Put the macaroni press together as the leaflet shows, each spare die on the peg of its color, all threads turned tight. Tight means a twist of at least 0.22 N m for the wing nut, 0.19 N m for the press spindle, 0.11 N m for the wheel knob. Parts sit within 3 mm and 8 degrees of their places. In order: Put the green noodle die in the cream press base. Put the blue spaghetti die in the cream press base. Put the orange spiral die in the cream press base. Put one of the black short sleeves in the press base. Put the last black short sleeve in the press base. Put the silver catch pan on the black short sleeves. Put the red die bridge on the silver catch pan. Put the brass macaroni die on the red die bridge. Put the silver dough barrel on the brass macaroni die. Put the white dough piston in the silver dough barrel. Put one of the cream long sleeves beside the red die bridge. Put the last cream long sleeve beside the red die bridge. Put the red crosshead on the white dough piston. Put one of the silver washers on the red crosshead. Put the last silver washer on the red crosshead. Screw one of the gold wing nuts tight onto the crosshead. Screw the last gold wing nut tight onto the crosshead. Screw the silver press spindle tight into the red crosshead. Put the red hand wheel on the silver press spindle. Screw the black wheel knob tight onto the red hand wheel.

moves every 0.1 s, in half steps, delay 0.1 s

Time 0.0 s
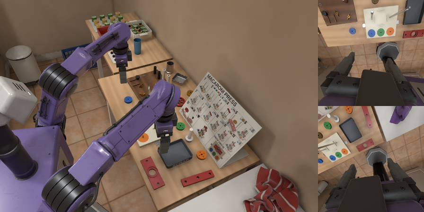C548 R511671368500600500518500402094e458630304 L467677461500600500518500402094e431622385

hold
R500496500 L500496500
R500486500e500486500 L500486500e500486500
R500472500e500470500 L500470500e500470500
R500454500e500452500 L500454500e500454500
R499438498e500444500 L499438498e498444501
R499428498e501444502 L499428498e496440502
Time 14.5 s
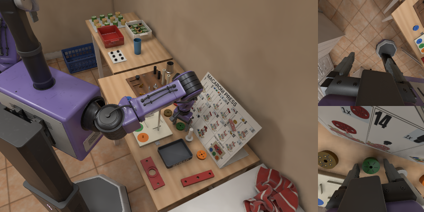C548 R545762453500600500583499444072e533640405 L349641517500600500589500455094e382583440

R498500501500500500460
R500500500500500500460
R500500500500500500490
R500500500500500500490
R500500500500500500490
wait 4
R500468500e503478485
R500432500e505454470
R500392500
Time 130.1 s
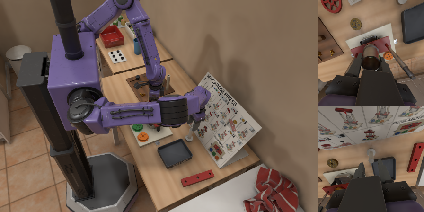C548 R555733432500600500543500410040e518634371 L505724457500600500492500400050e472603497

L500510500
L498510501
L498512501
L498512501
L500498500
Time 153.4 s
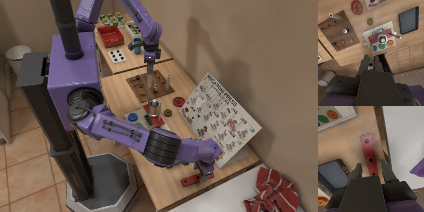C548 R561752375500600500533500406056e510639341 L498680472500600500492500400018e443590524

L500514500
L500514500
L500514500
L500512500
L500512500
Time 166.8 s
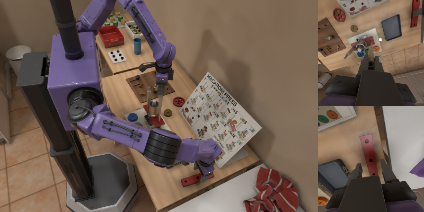C548 R561752375500600500533500406056e510639341 L512685443500600500492500400018e461593498

L500558500e523518493
L500590500e536528486
L500604500e538534478
L500612500e541538474
L498612501e540540473
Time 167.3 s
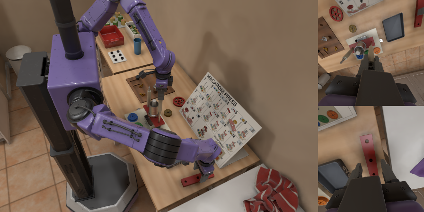C548 R561752375500600500533500406056e510639341 L513696443500600501492501400018e466597497

L498602501e537540472
L498586501e532536475
L500564500
L500544500
hold
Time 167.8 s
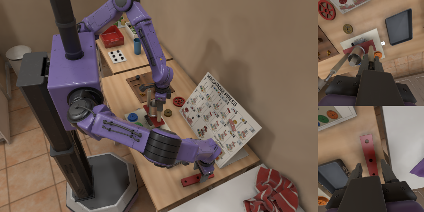C548 R561752375500600500533500406056e510639341 L512715443500600501492501400018e473604492

hold
hold
hold
L500502500500500500514
hold
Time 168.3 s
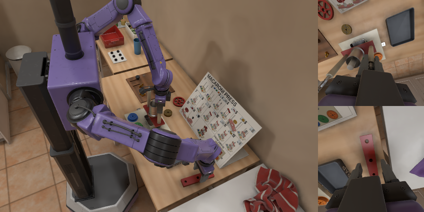C548 R561752375500600500533500406056e510639341 L512718443500600500492500400018e474605490

hold
hold
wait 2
R498522501 L498466501
R498544501502498499500 L499432503
R498554501 L498392510
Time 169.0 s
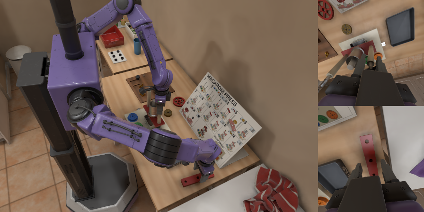C548 R561752375500600500533500406056e510639341 L512717443500600500492500400032e474605490

R498548501 L498376526500498500500e449446553
R498538501500500500500 L494390562500492500500e443450572
R498532501 L489416598500488500500e442458588
R500522500 L487456628500484500500e444470596
R501512502500500500460 L486486647501482502500
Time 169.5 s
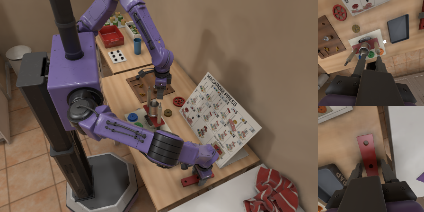C548 R560761374500600500534500406056e513645343 L512697449501600500495500400032e464596501

R500504500500500500460 L486508651501480502500
R500502500500500500460 L485518654501480502500
R500500500500500500490 L485526654501480502500e456504585
R500500500500500500490 L484534652501480502500e458512585
R500500500500500500490 L484544652501480502500e465518581
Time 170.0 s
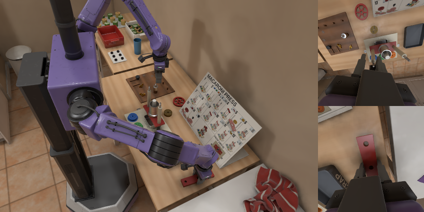C548 R561763375500600500534500406036e513646344 L509697478501600500507500400032e454593518

L485552650500480500494e469522575
L485562645500482500500e477528568
L485570641502482499500e483532563
L486580635503482501500e493540557
L486586631503482501500
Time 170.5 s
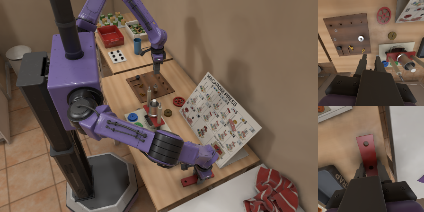C548 R560763375500600500534500406036e513646344 L507708508501600499521499402026e448598533

L486594626501484502500
L487598624500484500500
L488602621502486499500
L488602621502486499500e512568550
L487604619502486499500e509574549
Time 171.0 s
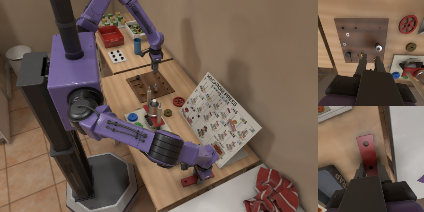C548 R560763375500600500534500406036e513646344 L504726532500600499531499405026e449607543

L487604619502484499500e506580551
L486604617502484499500e506584546
L489600614502484499500e504586543
L489592596
L493578573500492500500
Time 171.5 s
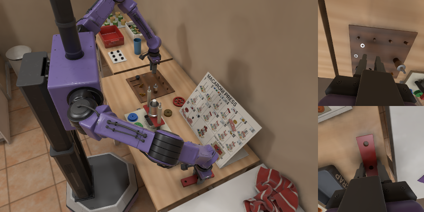C548 R561763375500600500534500406036e513646344 L502745554500600500540500408026e450623553

L495554543
L498530521502496499500
L499512507502498499500
hold
hold
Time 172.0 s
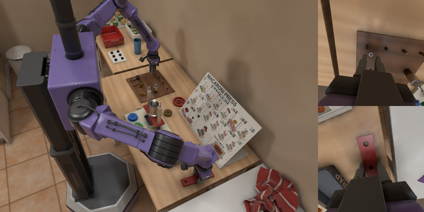C548 R561763375500600500534500406036e513646344 L501754561500600500543500410026e451632556

hold
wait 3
R495472507500496500500e491482487 L500498500
R487440518500490500500e485462480
R474408541500476500500e479440477
R458388562500464500500
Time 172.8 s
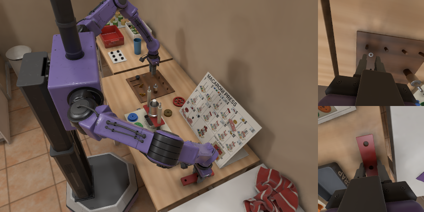C548 R560758376500600500536500407036e512644343 L502754561500600500543500410026e452632556

R448382578500454500500
R443380586500450500500
R441382587500448500500e477434498
R439382587500448500500e478440500
R439382587500448500500
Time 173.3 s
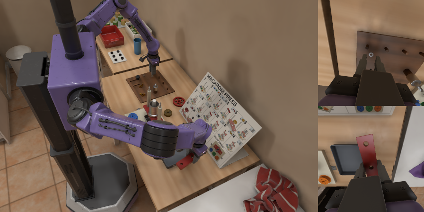C548 R550737391500600500562500422036e508630341 L501754561500600500543500410026e452632556

R438380590500448500500
R438384593499446503500
R435388596499444503500e487450527
R432398600499442503500e493456535
R429406606500438500500e497460542
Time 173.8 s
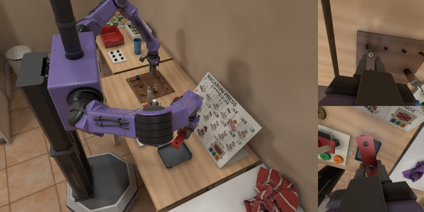C548 R538715408500600500585500448036e504619343 L501754561500600500543500410026e452632556

R424418611500434500500e503462555
R422428614500432500500e507466566
R419440618501430502500e512474575
R418450621501430502500e515480582
R418460621501430502500e516486588
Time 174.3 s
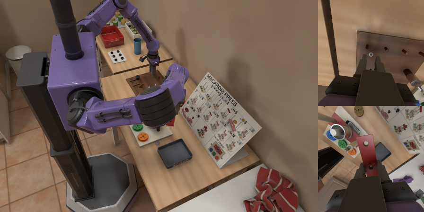C548 R524700429500600500599500489036e505611354 L501754561500600500543500410026e452632556

R418466621502430499500e514492594
R417474619502430499500e513498599
R422484614503434501500e512506597
R440512589501448502500e513516583
R460538559501466502500e516526562
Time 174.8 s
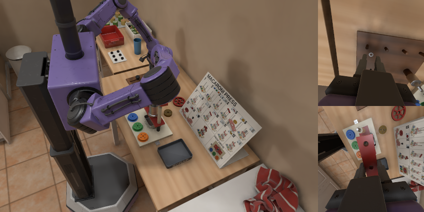C548 R509695452500600499594500534036e507610372 L501754561500600500543500410026e452632556

R482542530
hold
hold
hold
hold
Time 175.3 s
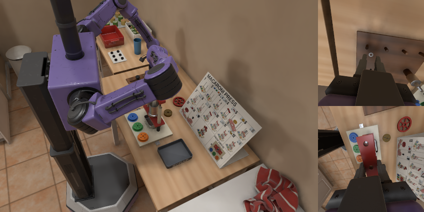C548 R506700457499600500590501544036e509613380 L502754561500600500543500410026e451632556

hold
hold
hold
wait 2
R499502498
R499504498502500499500
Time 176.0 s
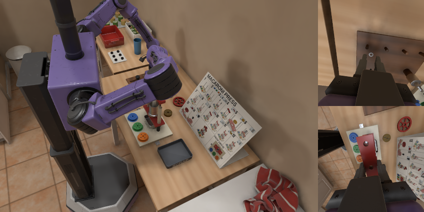C548 R505700457499600500590501544036e509613380 L501754561500600500543500410026e451632556

R499508498
R499508498
R499510498
R499510498
R499512498
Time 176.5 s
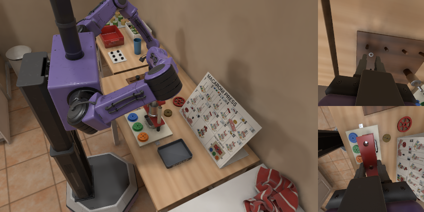C548 R505702457500600501590500544036e510614380 L501754561500600500543500410026e451632556

R500512500
R500514500
R500514500
R500514500
R499512498
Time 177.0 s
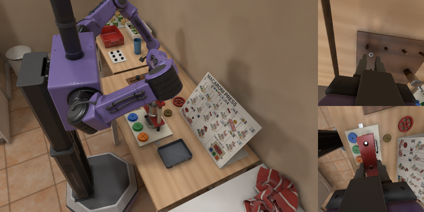C548 R505705457500600501590500544036e510615381 L501754561500600500543500410026e451632556

R499512498
R499512498
R500514500
R500514500
R500514500
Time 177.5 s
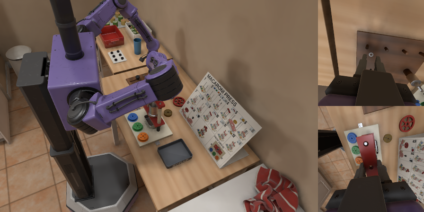C548 R505707457500600500590500544036e511616381 L501754561500600500543500410026e451632556

R500514500
R500512500
R499512498
R499510498499500498500
hold
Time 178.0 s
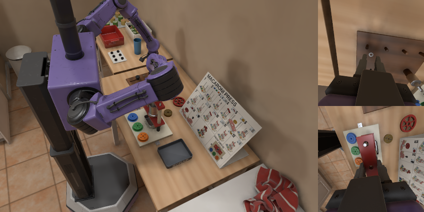C548 R505710457500600501590500544036e511617382 L501754561500600500543500410026e451632556

hold
hold
R500500500
hold
R500498500
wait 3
R500500500500500500510
hold
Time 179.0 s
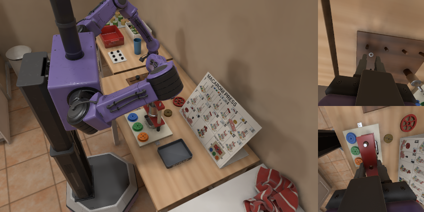C548 R505711457500600500590500544036e511617383 L501754561500600500543500410026e451632556

hold
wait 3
L500502500
L499506498
L499510498
L501512497
